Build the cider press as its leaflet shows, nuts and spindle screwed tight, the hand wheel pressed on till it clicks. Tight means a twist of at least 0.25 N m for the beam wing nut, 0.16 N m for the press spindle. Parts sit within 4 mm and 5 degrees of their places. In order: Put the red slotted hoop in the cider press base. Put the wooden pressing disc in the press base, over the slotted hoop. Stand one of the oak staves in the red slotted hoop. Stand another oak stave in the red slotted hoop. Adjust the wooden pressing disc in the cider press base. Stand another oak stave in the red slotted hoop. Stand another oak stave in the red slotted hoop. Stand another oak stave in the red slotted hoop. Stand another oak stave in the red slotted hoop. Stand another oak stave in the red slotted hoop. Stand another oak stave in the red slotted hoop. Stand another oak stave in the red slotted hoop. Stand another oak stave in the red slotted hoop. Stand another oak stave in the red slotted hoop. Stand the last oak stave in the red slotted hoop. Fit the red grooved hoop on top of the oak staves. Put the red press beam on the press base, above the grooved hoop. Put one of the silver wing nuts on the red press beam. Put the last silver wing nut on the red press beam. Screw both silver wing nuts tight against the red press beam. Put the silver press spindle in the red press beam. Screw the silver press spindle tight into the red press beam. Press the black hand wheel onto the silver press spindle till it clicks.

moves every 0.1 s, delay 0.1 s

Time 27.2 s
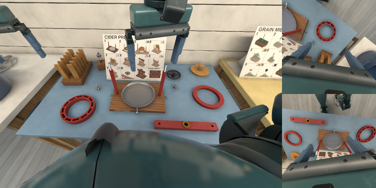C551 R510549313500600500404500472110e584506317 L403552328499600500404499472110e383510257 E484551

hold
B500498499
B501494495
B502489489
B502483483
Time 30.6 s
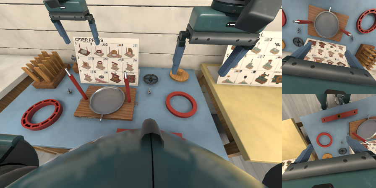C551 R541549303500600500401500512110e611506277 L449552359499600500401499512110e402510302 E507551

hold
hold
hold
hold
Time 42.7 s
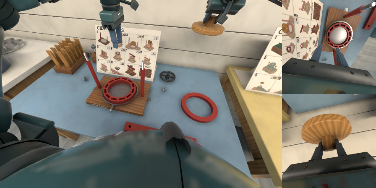C551 R577545396510573567401500515037e595519288 L473558371500600500476500403043e420514319 E514551

R435502497500493500500e478493509 L500485500
R436505492500493501500
R438507486500493501500 L500500500
R440510482499493500500
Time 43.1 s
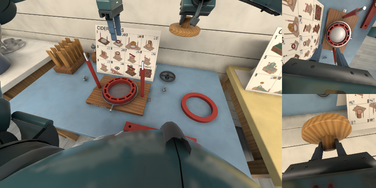C551 R549547394503573568400499505037e586517292 L474553371500600500476500403043e422511319 E514551

R442511477500493500500
R442513473500494500500
R444514472500494500500
R444514472500493500500
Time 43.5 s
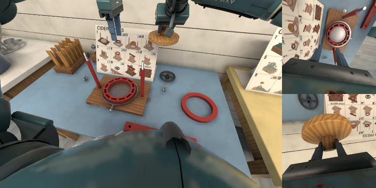C551 R523552383496573568400499495037e581516293 L474553371500600500476500403043e422511319 E514551

R444514472501493500500
R444514471501493500500
R444514471501493501500
R445515472501494501500
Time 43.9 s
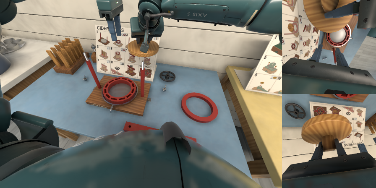C551 R499559370489573568401499485037e572515296 L474553371500600500476500403043e422511319 E514551

R446520472501494500500
R449526474501494500500
R458536478501495500500
R467547483501496500500
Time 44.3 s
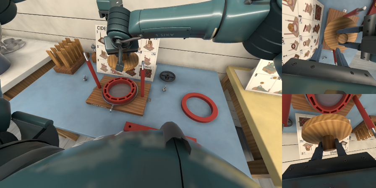C551 R476569359483572568403499476037e559518298 L474553371500600500476500403043e422511319 E514551

R479555490
R490557495
R497546499
R500532499
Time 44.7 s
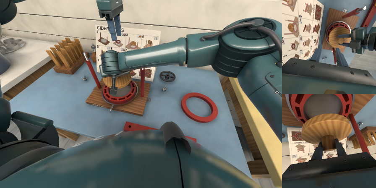C551 R468593354481571567404499473037e549529300 L474553371500600500476500403043e422511319 E514551

R501516500
R501506500
hold
hold
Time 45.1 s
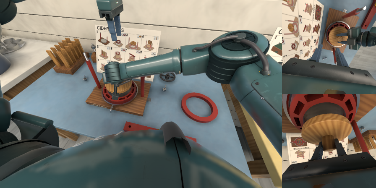C551 R468599354481571567404499473037e548534300 L474553371500600500476500403043e422511319 E514551

hold
R500499500
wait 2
R500508497
R499515495
R499517496
R500513498
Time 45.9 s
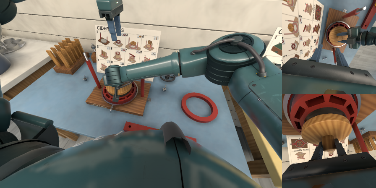C551 R468603353481571567404499473037e548536300 L474553371500600500476500403043e422511319 E514551

R501507499
R500502499
R500501499499500500500
hold
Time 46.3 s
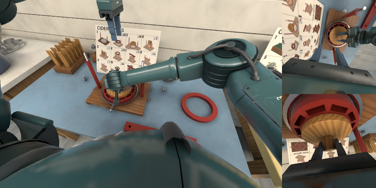C551 R468606353481571567404499473037e547538300 L474553371500600500476500403043e422511319 E514551

hold
R500500500500500500517
hold
hold
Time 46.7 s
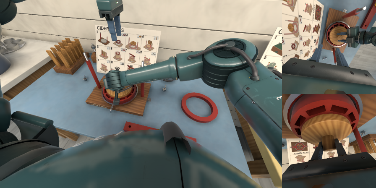C551 R468606353481572567404500473043e547538300 L474553371500600500476500403043e422511319 E514551

R500496500
R501482499
R505468495498500500500
R520469480493500499500
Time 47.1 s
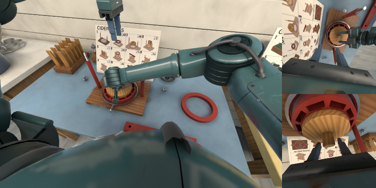C551 R469601352481572567404500473054e548536300 L474553371500600500476500403043e422511319 E514551

R536476463488500497500
R547482457486500496500
R552486459485499496500
R557490465484499495500
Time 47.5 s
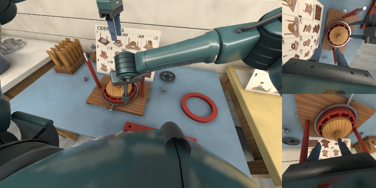C551 R485591337484583554404499473054e563524299 L474553371500600500476500403043e422511319 E514551

R561492472483500495500
R565496481483500495500
R567499489483500495500
R568501494484500496500
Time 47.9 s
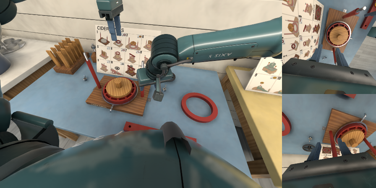C551 R512588327490594533404500473054e586519293 L474553371500600500476500403043e422511319 E514551

R568501497484500496500
R569502498484500495500
R565502499485500496500
R553502499488500497500e520503483
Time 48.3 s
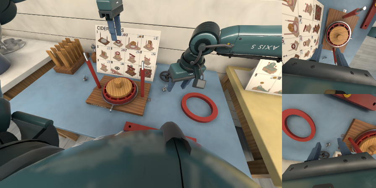C551 R541588326497599511404500473054e605522282 L474553371500600500476500403043e422511319 E514551

R538501499491500497500
R520500500
hold
R501501500
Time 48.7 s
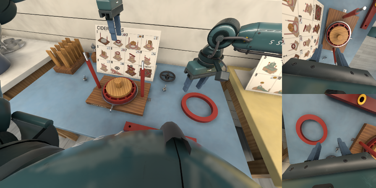C551 R555588326499600500404499473054e612523277 L474552371500600500476500403043e422511319 E514551

hold
hold
B499502498
B496504494
B493507489
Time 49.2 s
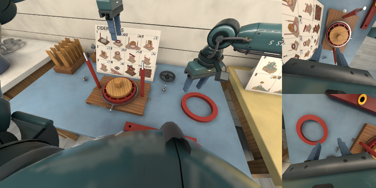C551 R555588326500600500404500473054e612523277 L474552371500600500476500403043e422511319 E514551

B490510484
B488513480
B485515476
B482518471
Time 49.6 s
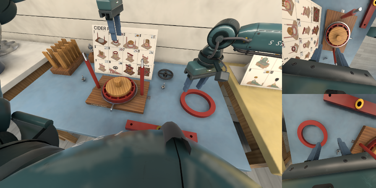C551 R555588326500600500404500473054e612523278 L474553371500600500476500403043e422511319 E514551

B480521467
B478523463
B476526460
B474528456
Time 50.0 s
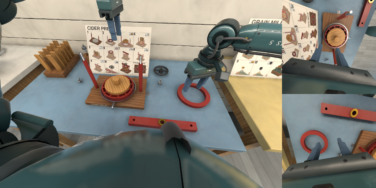C551 R555588326500600500404500473054e612523279 L474553371500600500476500403043e422511319 E514551

B472530453
B471532450
B469535447
B467536445
